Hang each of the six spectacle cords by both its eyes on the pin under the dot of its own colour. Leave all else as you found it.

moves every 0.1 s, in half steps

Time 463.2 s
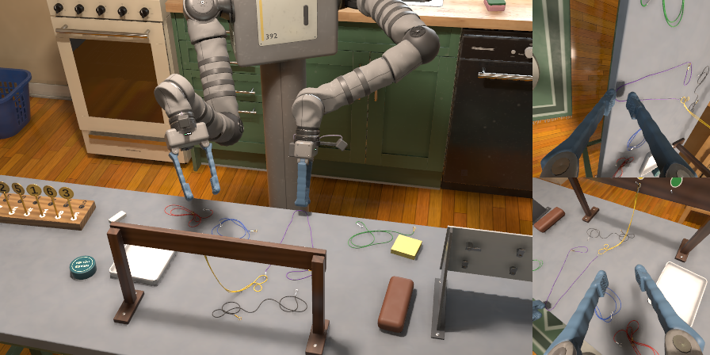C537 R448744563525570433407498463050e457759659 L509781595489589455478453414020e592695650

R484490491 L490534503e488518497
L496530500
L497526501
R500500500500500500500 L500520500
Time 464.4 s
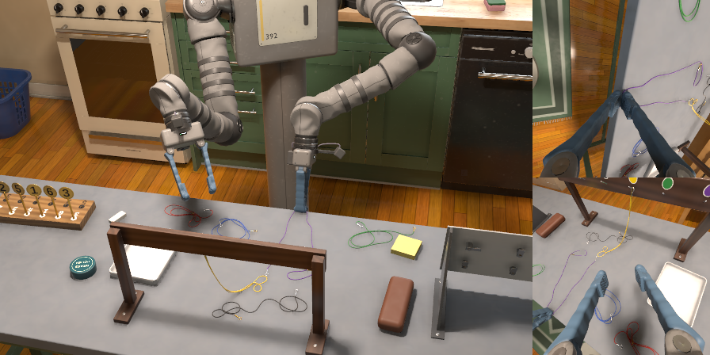C537 R447743562526569433407500464050e457758658 L508787595489588454478453414000e590699650

hold
L500498500
L500490500
L498478495499500502500
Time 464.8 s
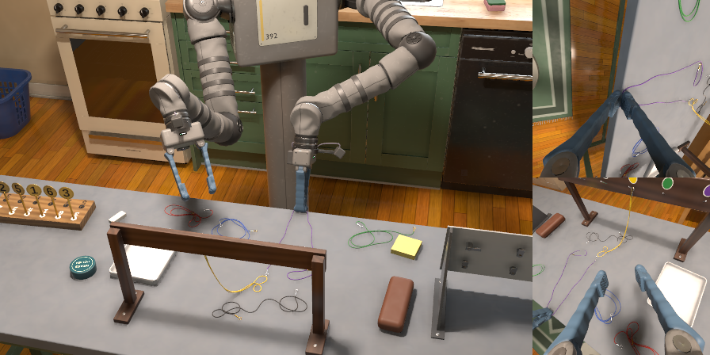C537 R447743562525569433407500464050e457758658 L508786595489588455478453414000e589699650

L494464482497502501500
L487454458495506502500
L476446432490508503500
L465440406488510504500
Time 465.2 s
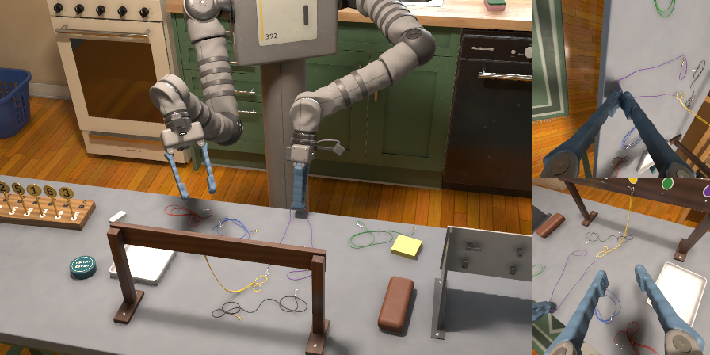C537 R447743562525569433407500464050e457758658 L506779588486587452476450417000e589696649

L459438390488512504500
L456436380485514505500
L456434380484514507500
L459424390482516508500
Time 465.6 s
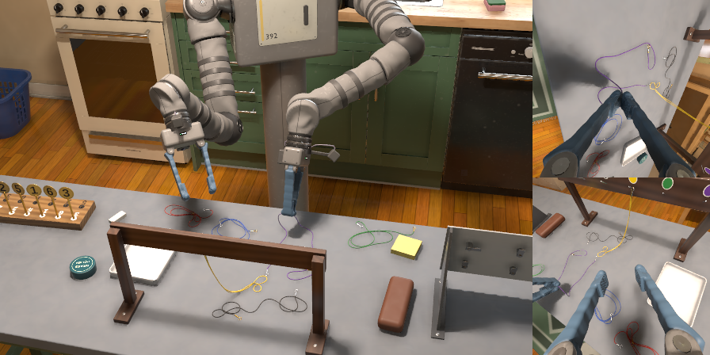C537 R447743562525569433407500464050e457758658 L499768569480583447471444422000e581694647

L464410403479518509500
L469392422477520510500e491468496
L476376438476522512500
L477366452473524513500
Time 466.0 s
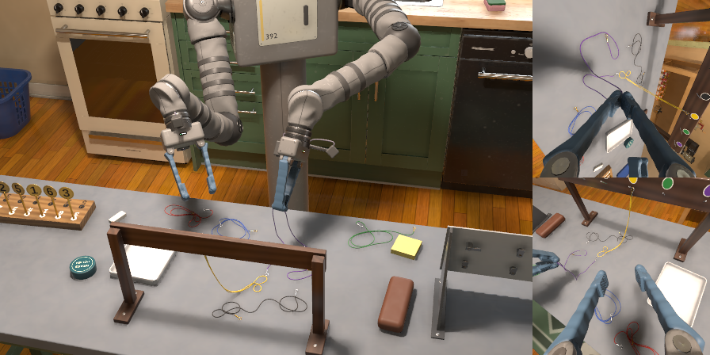C537 R447743562525569433407500464050e457758658 L494754558471576442467435432000e578690646

L475364460472526515500
L462370465472528516500
L442378472473530519500
L417390477471532523500
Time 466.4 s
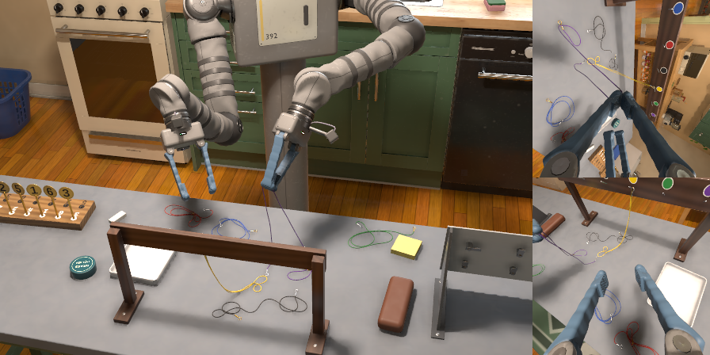C537 R447743562526569433407500464050e457758658 L487730551454562437464422450000e581686647

L397400482470532525500
L384408487470534526500e455518493
L382412488471534529500e443524492
L392416490473532528500
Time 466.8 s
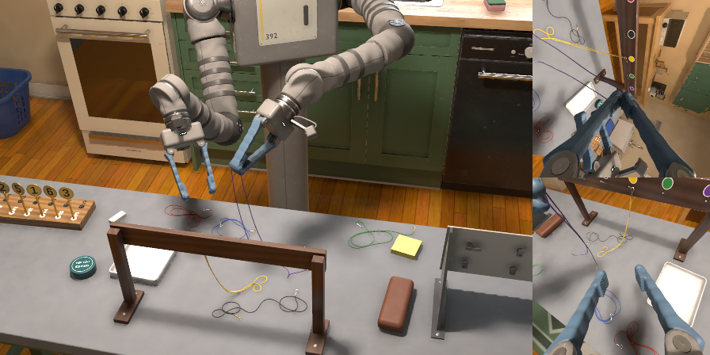C537 R447743562525569433407500464050e457758658 L471717549436547439467412467000e574688646

L407422490477526525500
L433436494483518519500
L458446496488512513500
L479458498
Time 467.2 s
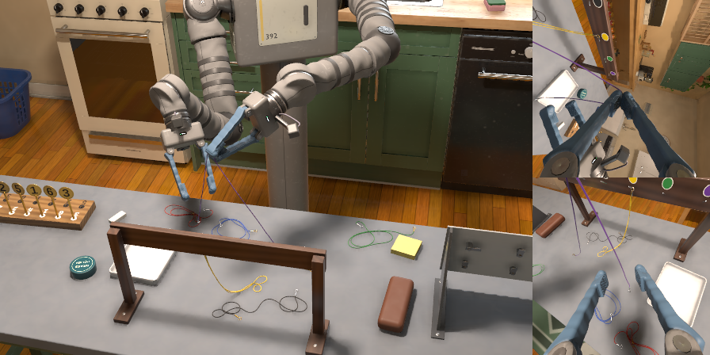C537 R447743562525569433407500464050e457758658 L458705548424532443474405481000e565692645

L492462499
L496466498
L500466500
L500468500
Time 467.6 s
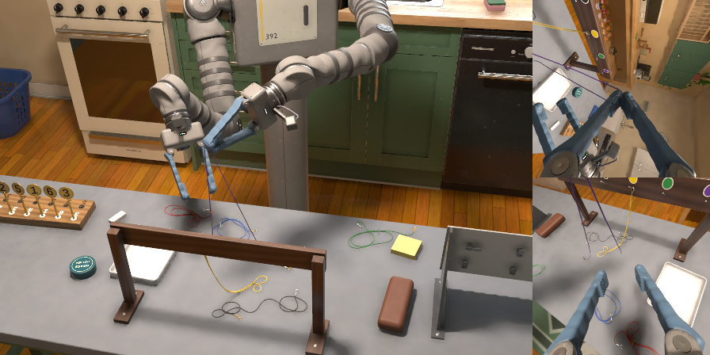C537 R447743562526569433407500464050e457758658 L457699548423531444475405482000e564690645

L500468500
L500466500
L500466500
L500466500
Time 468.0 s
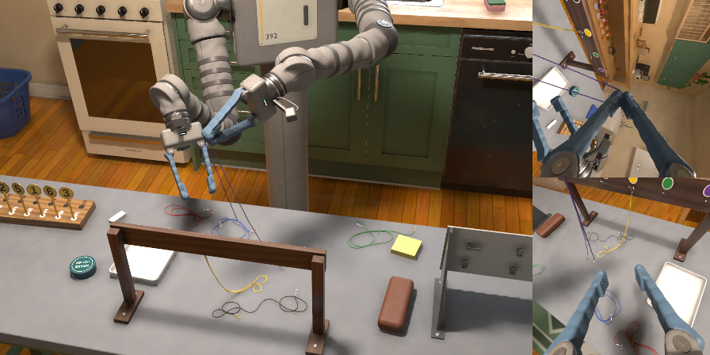C537 R447743562525569433407500464050e457758658 L457694548423531444475405482000e563688645

L500468500
L500464500e497474501
L500460500
L500450500
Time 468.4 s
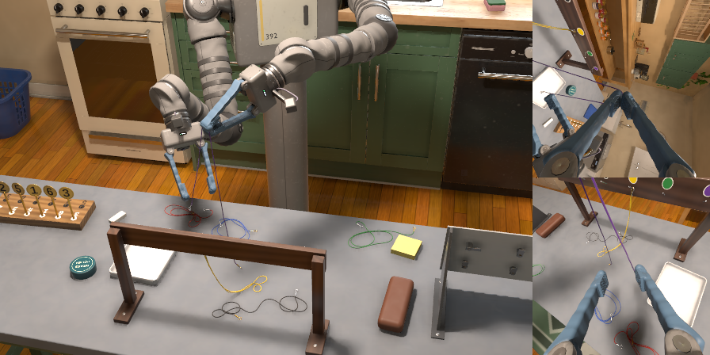C537 R447743562525569433407500464050e457758658 L457688548423531444475405482000e563684645

L500440500
L500426500
L500418500
L500414500
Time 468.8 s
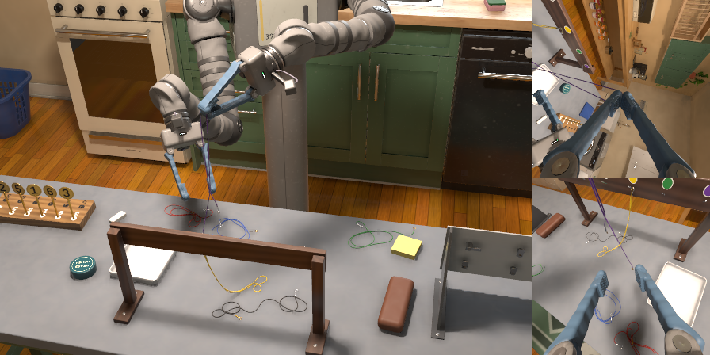C537 R447743562525569433407500464050e457758658 L457676548423531444475405482000e560678645

L499420502
L499432502
R503500499 L500450500
R510504497
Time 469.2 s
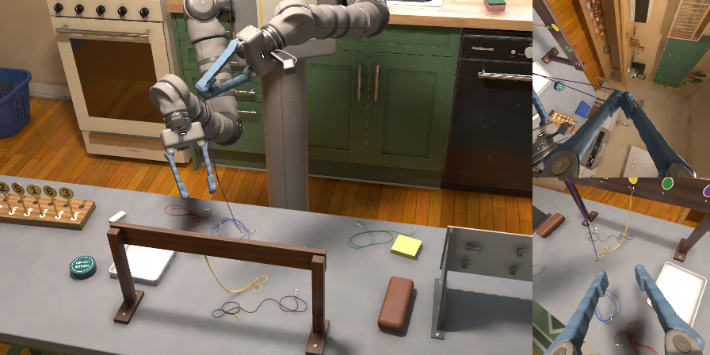C537 R447743562525569433407500464050e457758658 L457665548423531444475405482000e557672646

R519510495
R534518490 L500494500
R546524489
R546524489
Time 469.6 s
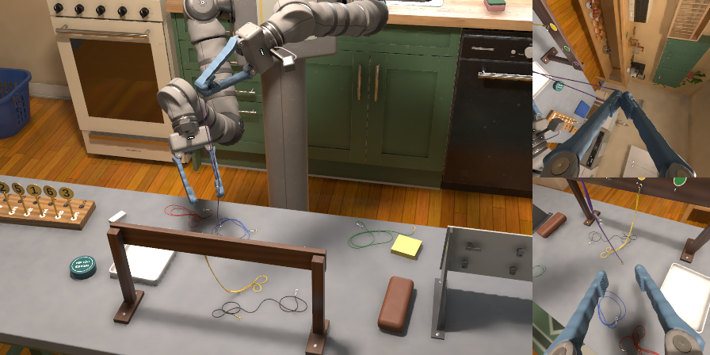C537 R452746561526569433407500464050e458759660 L457664548423531444475405482000e556671647

R539520490
R525512493
hold
hold
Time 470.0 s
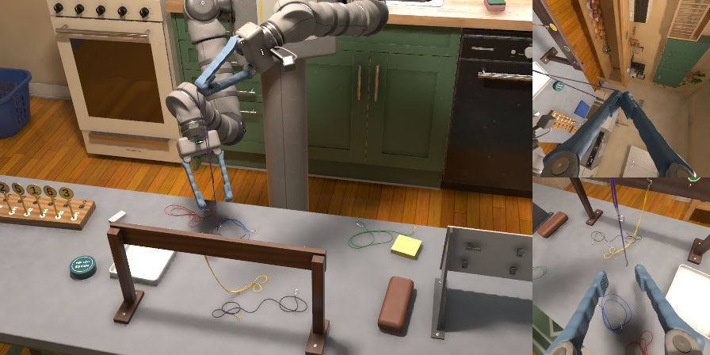C537 R456748560525569433407500464050e459760661 L457664548423531444475405482000e556671647

hold
hold
hold
hold
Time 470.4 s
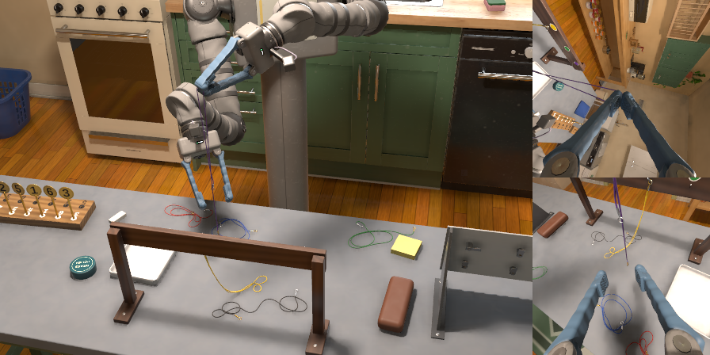C537 R456748560525569433407500464050e459760661 L457664548423531444475405482000e556671647

hold
hold
hold
hold
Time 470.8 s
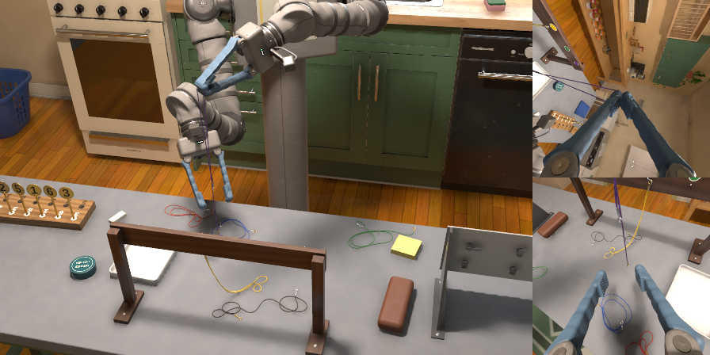C537 R456748560526569433407500464050e459760662 L457664548423531444475405482000e556671647

hold
hold
hold
hold
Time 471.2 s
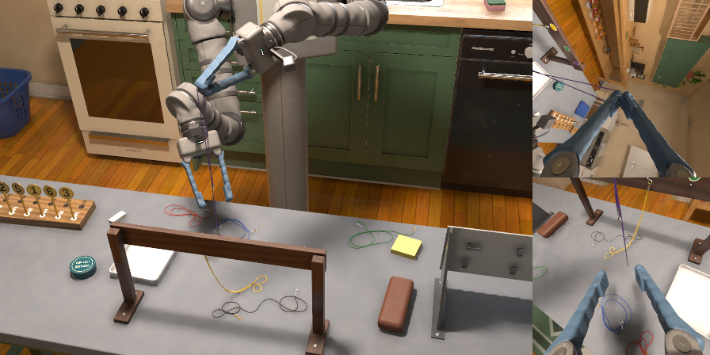C537 R456748560526569433407500464050e459760662 L457664548423531444475405482000e556671647

hold
hold
hold
hold
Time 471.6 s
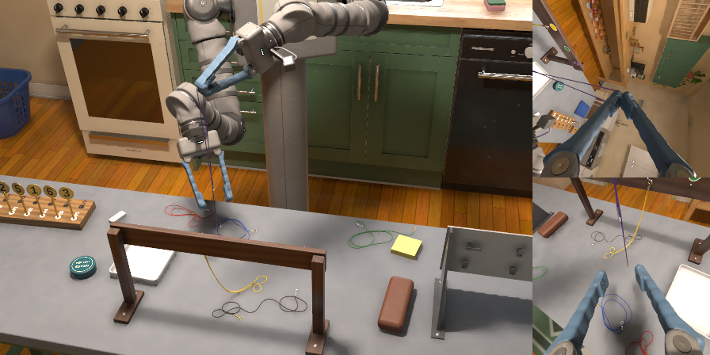C537 R456748560525569433407500464050e459760661 L457664548423531444475405482000e556671647

hold
hold
hold
hold
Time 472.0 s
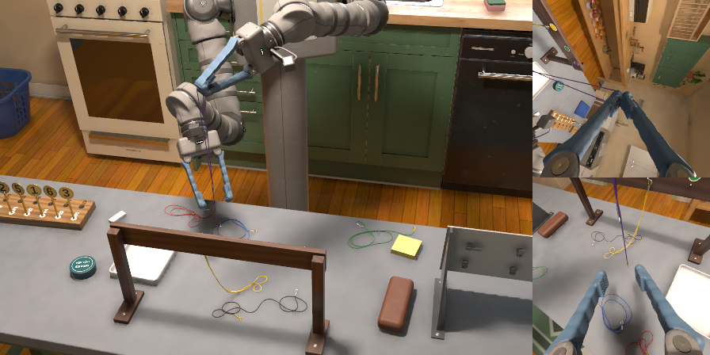C537 R456748560525569433407500464050e459760661 L457664548423531444475405482000e556671647

hold
hold
hold
hold
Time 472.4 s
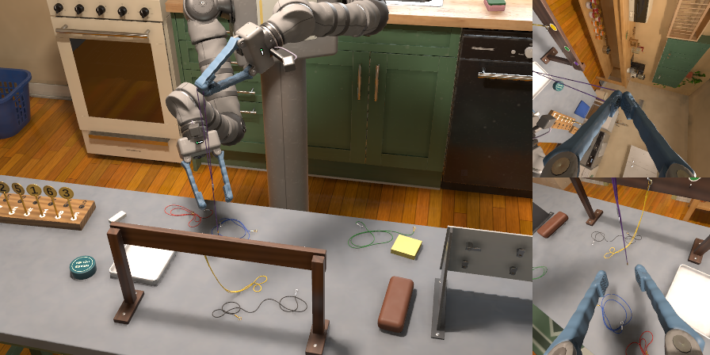C537 R456748560525569433407500464050e459760661 L457664548423531444475405482000e556671647

hold
hold
hold
hold
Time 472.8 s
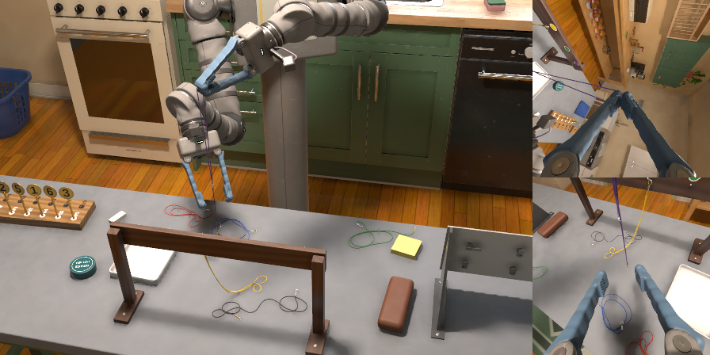C537 R456748560525569433407500464050e459760661 L457664548423531444475405482000e556671647

hold
hold
hold
hold
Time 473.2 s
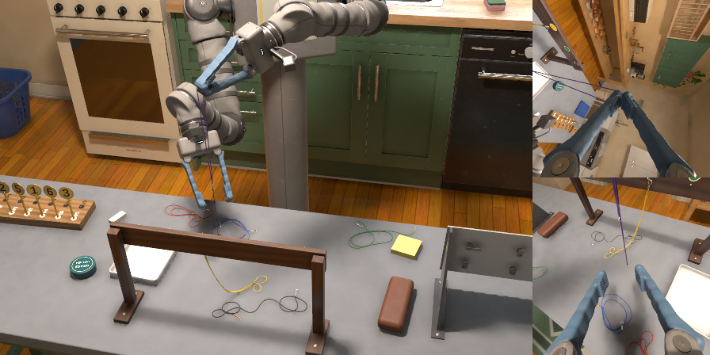C537 R456748560526569433407500464050e459760661 L457664548423531444475405482000e556671647

hold
hold
hold
hold
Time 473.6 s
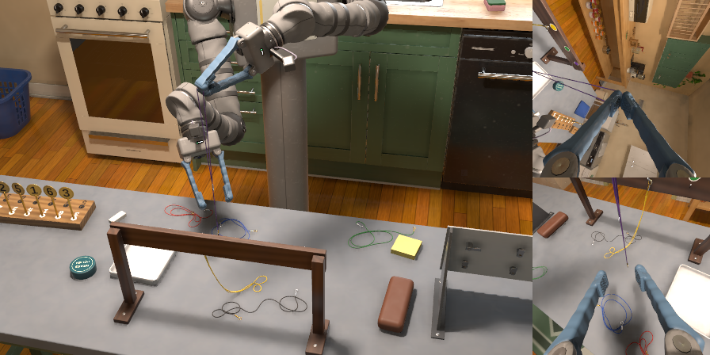C537 R456748560526569433407500464050e459760661 L457664548423531444475405482000e556671647

hold
hold
hold
hold
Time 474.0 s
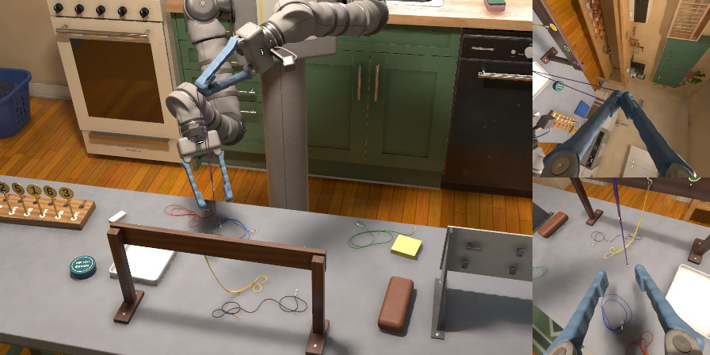C537 R456748560526569433407500464050e459760661 L457664548423531444475405482000e556671647

hold
hold
hold
hold
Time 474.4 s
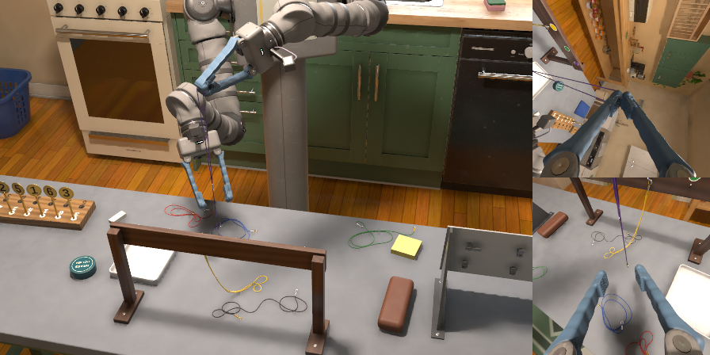C537 R456748560525569433407500464050e459760661 L457664548423531444475405482000e556671647

hold
hold
hold
hold
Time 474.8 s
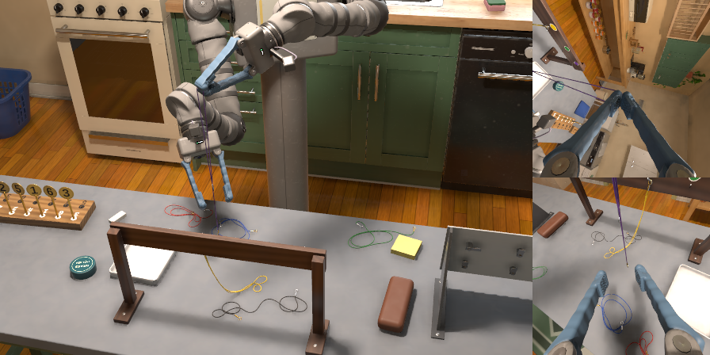C537 R456748560525569433407500464050e459760661 L457664548423531444475405482000e556671647

hold
hold
hold
hold
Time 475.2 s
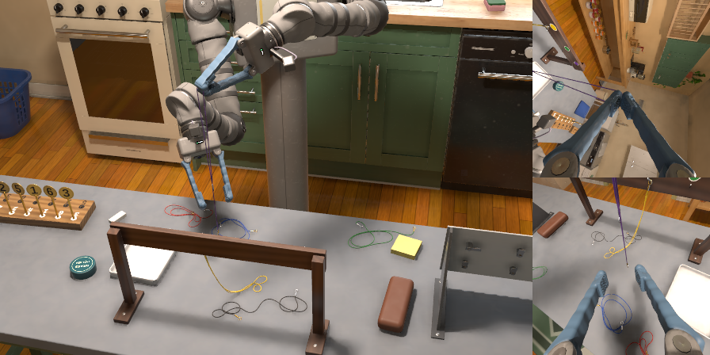C537 R456748560525569433407500464050e459760661 L457664548423531444475405482000e556671647

hold
hold
hold
hold
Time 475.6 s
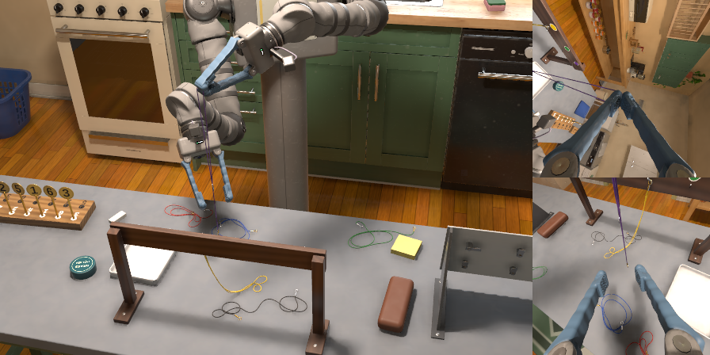C537 R456748560525569433407500464050e459760661 L457664548423531444475405482000e556671647

hold
hold
hold
hold
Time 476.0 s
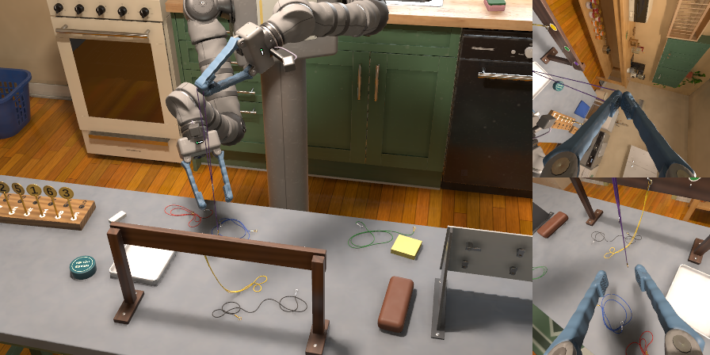C537 R456748560525569433407500464050e459760661 L457664548423531444475405482000e556671647

hold
hold
hold
hold
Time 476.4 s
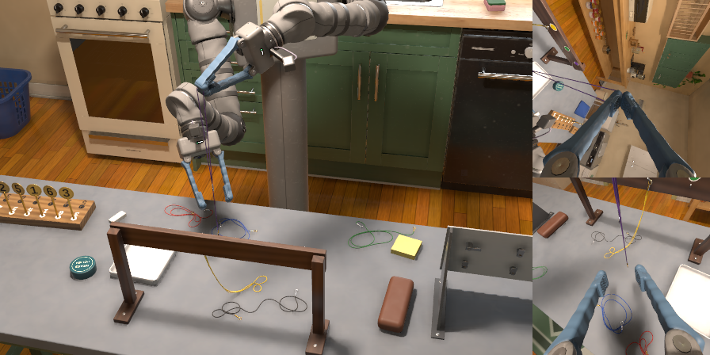C537 R456748560526569433407500464050e459760661 L457664548423531444475405482000e556671647

hold
hold
hold
hold
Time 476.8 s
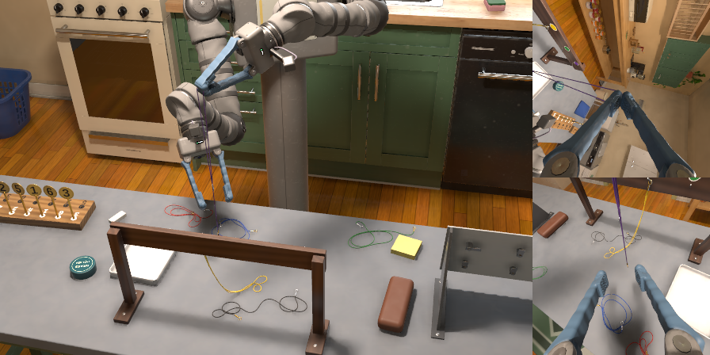C537 R456748560525569433407500464050e459760661 L457664548423531444475405482000e556671647

hold
hold
hold
hold
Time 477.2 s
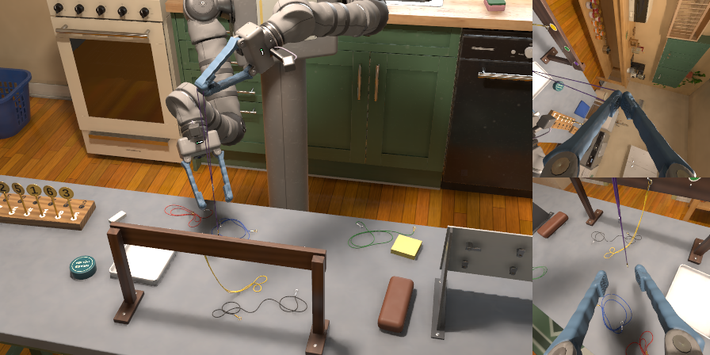C537 R456748560526569433407500464050e459760661 L457664548423531444475405482000e556671647

hold
hold
hold
hold
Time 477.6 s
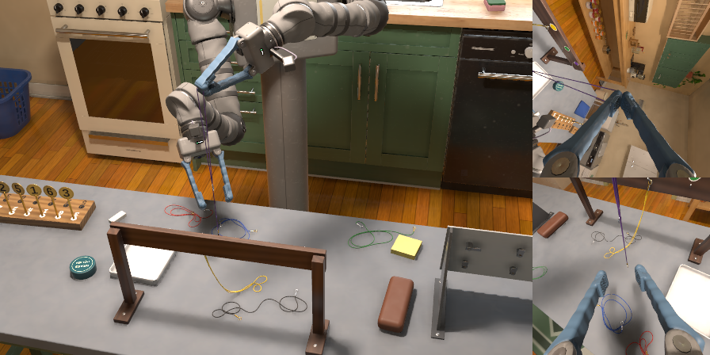C537 R456748560525569433407500464050e459760661 L457664548423531444475405482000e556671647

hold
hold
hold
hold
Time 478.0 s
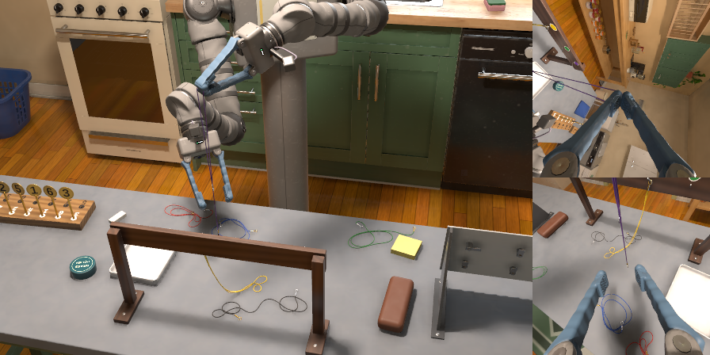C537 R456748560525569433407500464050e459760661 L457664548423531444475405482000e556671647

hold
hold
hold
hold
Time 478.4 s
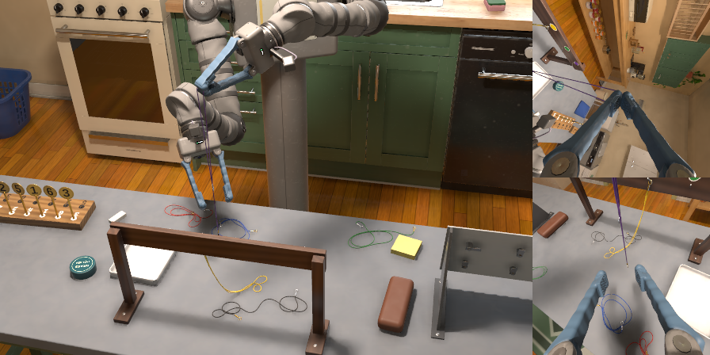C537 R456748560525569433407500464050e459760661 L457664548423531444475405482000e556671647

hold
hold
hold
hold
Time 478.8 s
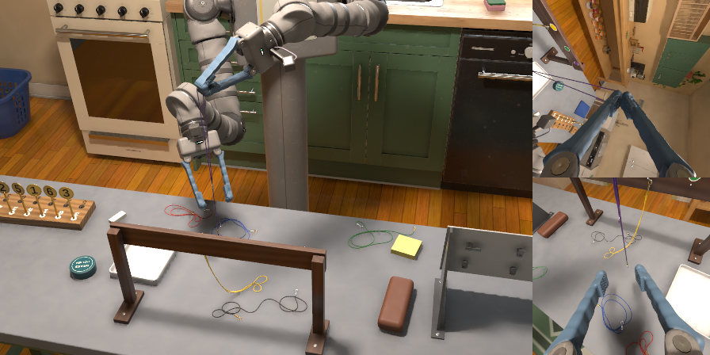C537 R456748560526569433407500464050e459760661 L457664548423531444475405482000e556671647

hold
hold
hold
hold
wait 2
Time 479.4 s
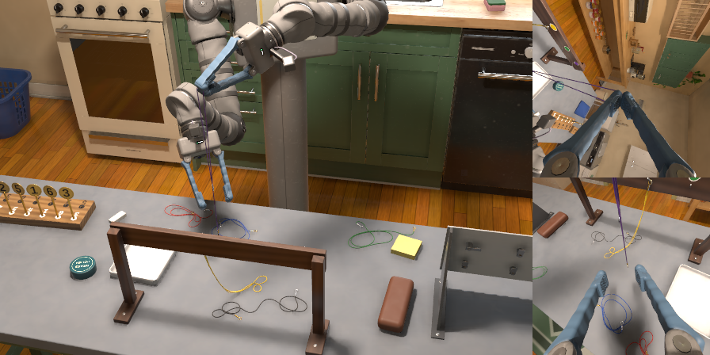C537 R456748560525569433407500464050e459760661 L457664548423531444475405482000e556671647

hold
hold
hold
hold
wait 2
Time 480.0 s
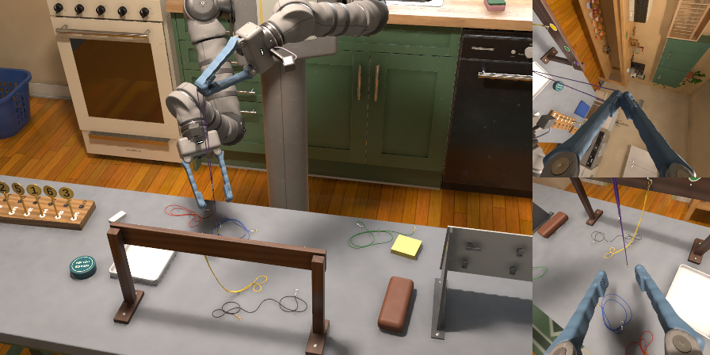C537 R456748560525569433407500464050e459760661 L457664548423531444475405482000e556671647

R503502497500508500480
R507506494500520500500
R513510488500538500500
R516514483500554500500
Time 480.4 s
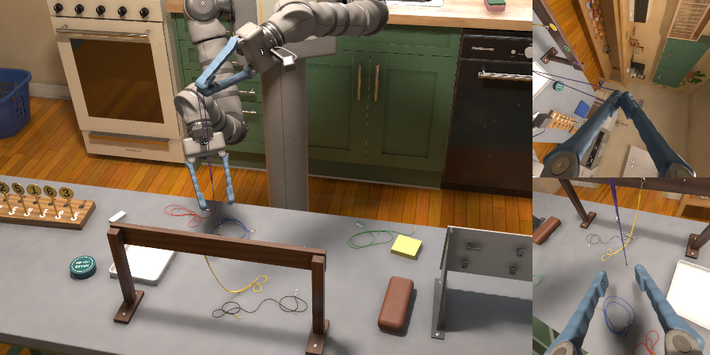C537 R457749559519570431404500473050e460761663 L457664548423531444475405482000e556671647

R518514477500566500500
R515516474499572502500
R511516474499576502500
R507516473497578501500e545478490
